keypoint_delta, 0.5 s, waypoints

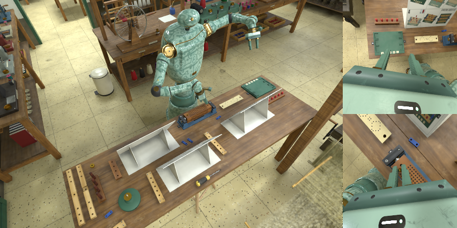R 217 1150 1149, 45 89 2, 1 1 -100, 11. L 644 917 1538, 14 82 -55, -97 1 -24, 50. Base. Camera 1279, -4 74 67, 100 6 0

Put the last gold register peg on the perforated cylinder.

R511504497501499496500499505 L500500500
